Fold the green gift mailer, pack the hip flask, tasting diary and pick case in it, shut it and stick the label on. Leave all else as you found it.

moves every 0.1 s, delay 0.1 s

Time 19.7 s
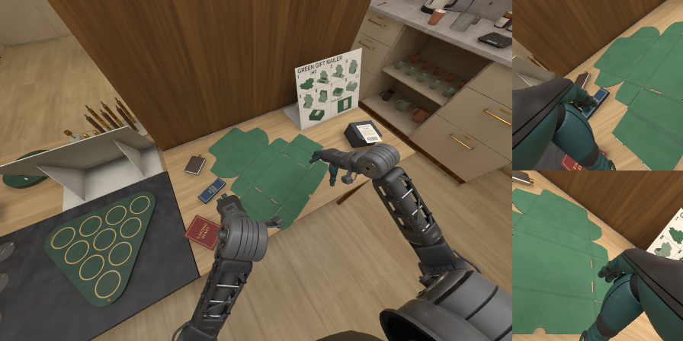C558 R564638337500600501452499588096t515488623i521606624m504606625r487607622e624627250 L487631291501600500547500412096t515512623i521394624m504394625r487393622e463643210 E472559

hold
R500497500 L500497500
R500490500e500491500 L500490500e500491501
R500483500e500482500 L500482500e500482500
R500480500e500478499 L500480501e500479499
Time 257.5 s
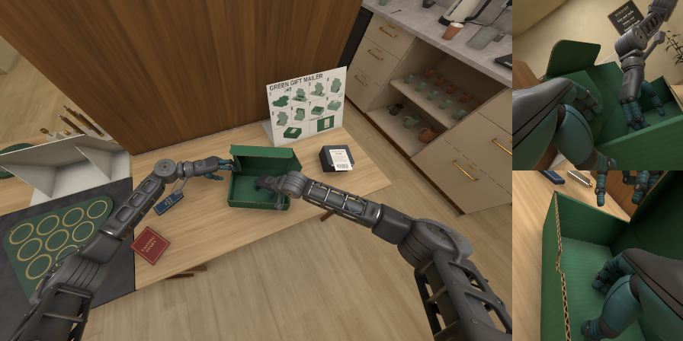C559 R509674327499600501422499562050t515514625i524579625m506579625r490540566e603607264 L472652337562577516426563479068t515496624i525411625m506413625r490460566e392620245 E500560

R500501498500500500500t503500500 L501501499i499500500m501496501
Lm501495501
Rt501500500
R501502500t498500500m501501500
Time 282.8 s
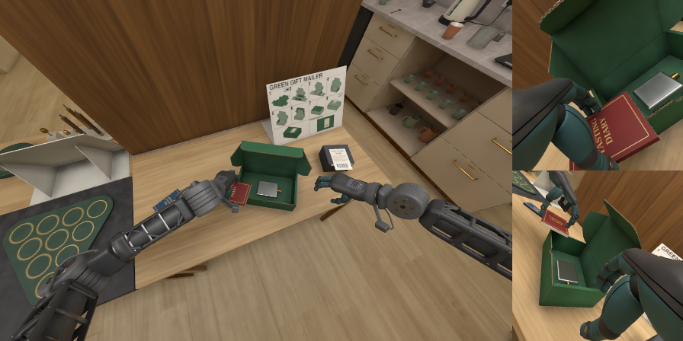C559 R561638311480597516425474561055t515512625i524582625m507582626r490540566e643575220 L483648318501600501479501402078t516499625i523408626m506405625r490457556e399623249 E500560

L549502514500496500500e546507525
L549502513501496500500e546503523
L545502513501496500500
L528501508
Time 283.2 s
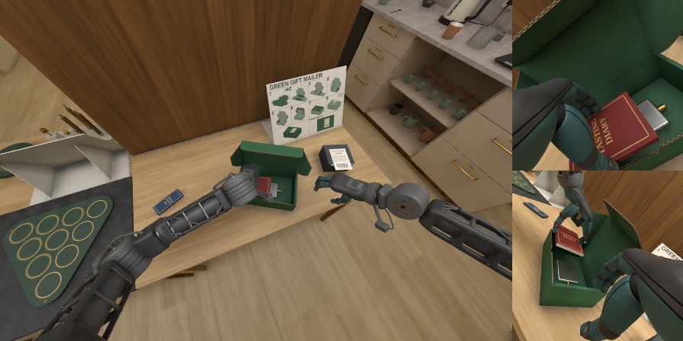C559 R562638311480597516425474561055t515512625i524582625m507582626r490540566e643575220 L503649324500600502485502401078t516499625i523408626m506405625r490457556e420625259 E500560

L509500502
L499500500
hold
L502501501
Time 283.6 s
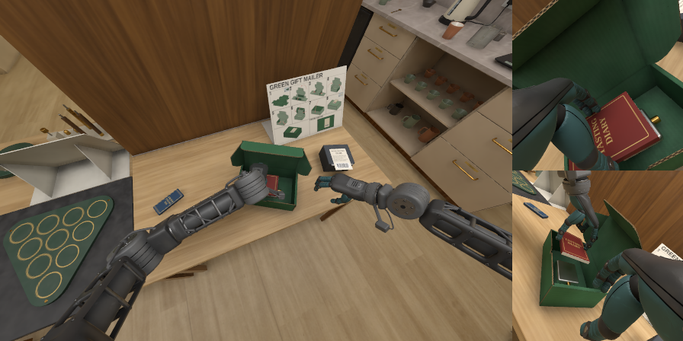C559 R561638310480597516425474561055t515512625i524582625m507582626r490540566e643575220 L506649324500600502485502401078t516499625i523408626m506405625r490457556e422625260 E500560

L510508507
L518517512
L517523511
L511527508
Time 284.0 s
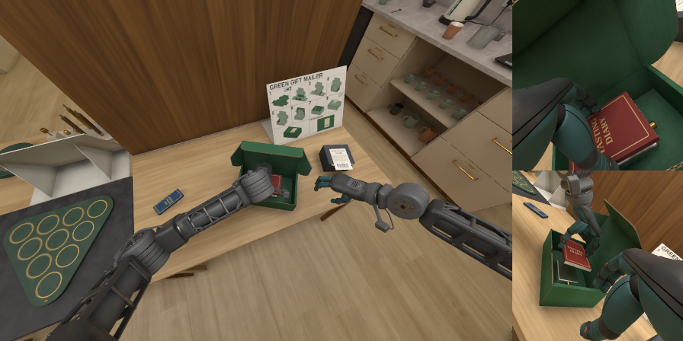C559 R562638311480597516425474561055t515512625i524582625m507582626r490540566e643575220 L512656328500600502485502401078t516499625i523408626m506405625r490457556e428626261 E500560

L504530504
L500531501
L500525500
L500517500e499502498
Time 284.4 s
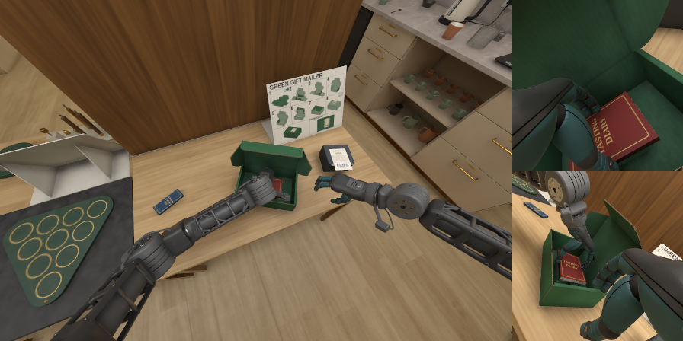C559 R561638310480597516425474561055t515512625i524582625m507582626r490540566e643575220 L513667329500600502485502401078t516499625i523408626m506405625r490457556e429628259 E500560

L500509500
hold
hold
Lt500485500i500506500m500507500
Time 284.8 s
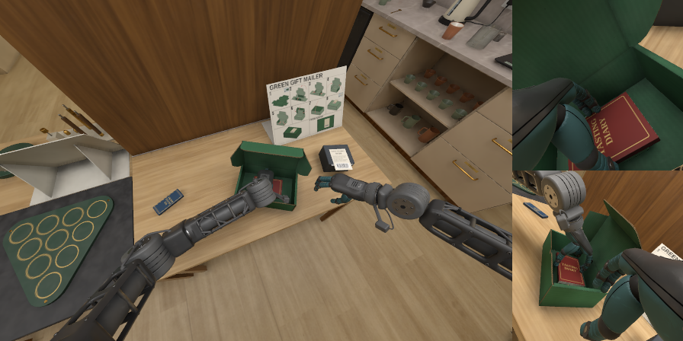C559 R561638311480597516425474561055t515512625i524582625m507582626r490540566e643575220 L513669330501600504485504401078t516499625i523408626m506405625r490457556e429628258 E500560

L498505498t500495500i500502500m500503500
Lt500501500i500499500m500499500
L499503499t500503500i500497500m500497500
L499502499t500505500i500495500m500495500
L499499499t500511499i500488499m500488501r500502504
L499486499i501488498m500491501r500503506
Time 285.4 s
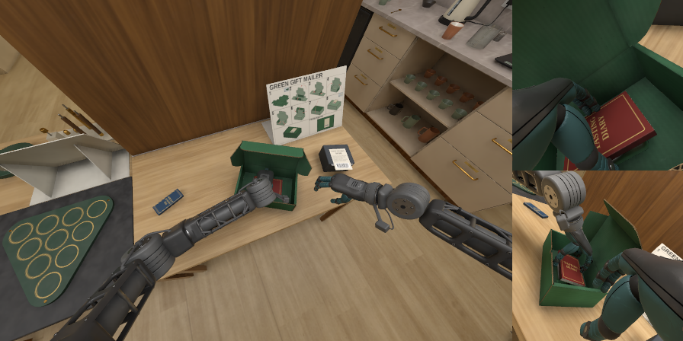C559 R562638311480597516425474561055t515512625i524582625m507582626r490540566e643575220 L513669330501600503485503401085t515503625i523405626m506402625r490457556e429628258 E500560

L499473500i501491497m500495500r500503507
L500466501i500498499r500501506
L498466499i500499500
L485470488
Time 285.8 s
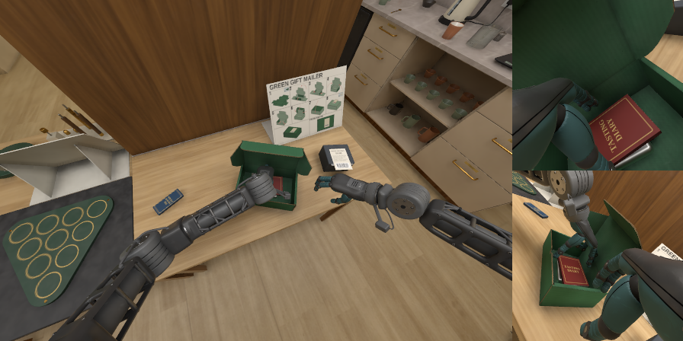C559 R561638311480597516425474561055t515512625i524582625m507582626r490540566e643575220 L513659329501600502486502401096t515512623i524396625m506393625r490460564e429626260 E500560

L469475479499499500500r500500501e469498494
L457485479499495500500e463500488
L452493484500490500500e465502484
L451497486500487500500e467502481
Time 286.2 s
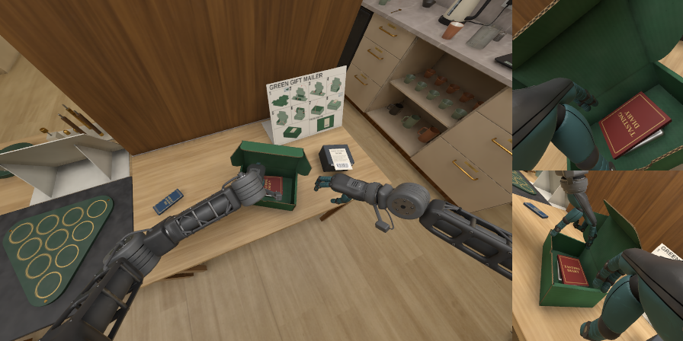C559 R561638311480597516425474561055t515512625i524582625m507582626r490540566e643575220 L498649322501600502491502400096t515512623i524394624m506393625r490460566e414626256 E500560

L450499487499485500500e468501480
L449502490499485501500e469499480
L449504493500486501500e469497479
L449506496500486501500
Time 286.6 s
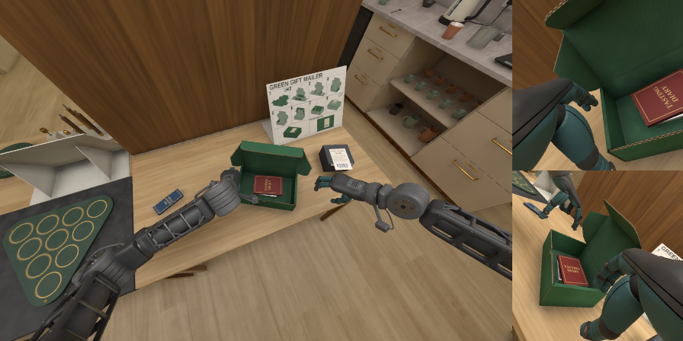C559 R561638311480597516425474561055t515512625i524582625m507582626r490540566e643575220 L477648317500600502512502401096t515512623i524394624m506393625r490460566e400625247 E500560

L449508498500486500500
L449509499500486500500
L449509499500486501500
L449509499500486501500e475488481
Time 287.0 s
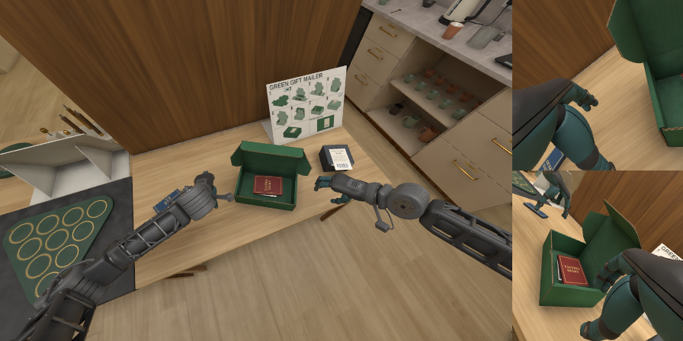C559 R561638311480597516425474561055t515512625i524582625m507582626r490540566e643575220 L454652316500600502533502406096t515512623i524394624m506393625r490460566e389623237 E500560

L449509499500486500500
L449509500500486500500
L449509499500486500500
L449509499500486500500
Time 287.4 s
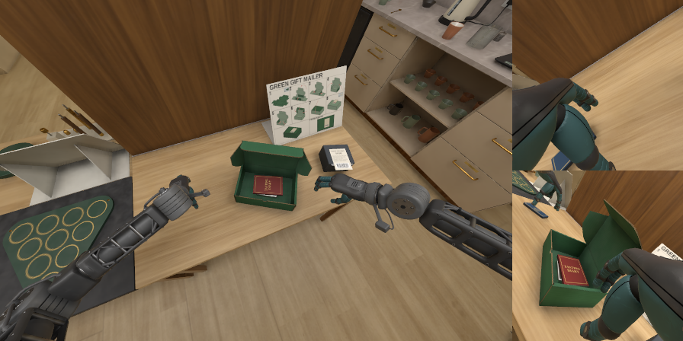C559 R561638310480597516425474561055t515512625i524582625m507582626r490540566e643575220 L432656316500600502552502415096t515512623i524394624m506393625r490460566e379617228 E500560

L449509499500486500500e483484485
L449509500500486500500e484483487
L452507500500487501500
L471505499500492501500
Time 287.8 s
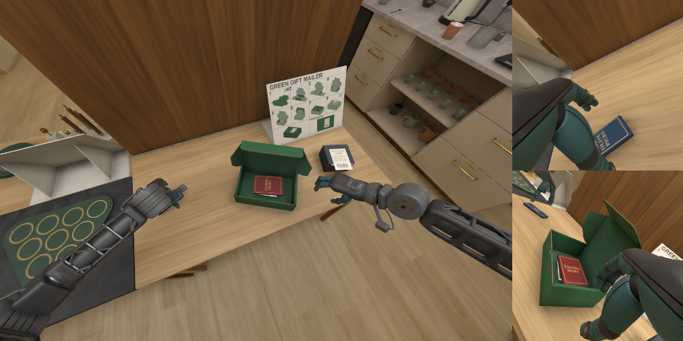C559 R561638311480597516425474561055t515512625i524582625m507582626r490540566e643575220 L413659315500600502567502426096t515512623i524394624m506393625r490460566e373612223 E500560

L491502499500497500500
L500500500
hold
hold
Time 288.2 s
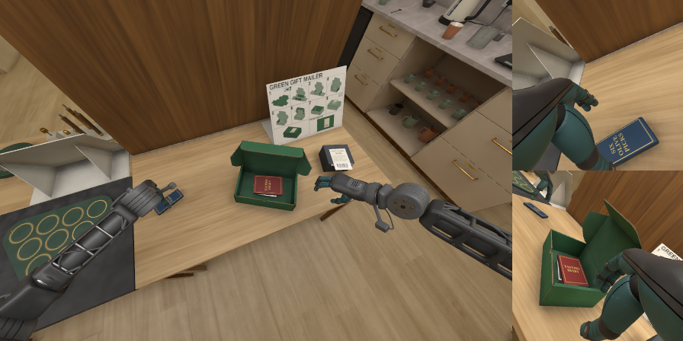C559 R562638311480597516425474561055t515512625i524582625m507582626r490540566e643575220 L405661315499600502572502431096t515512623i524394624m506393625r490460566e371610221 E500560

hold
hold
L502518499500495500500t500490501i500510501m500508500
L504535498500491500500i500514501m500513500
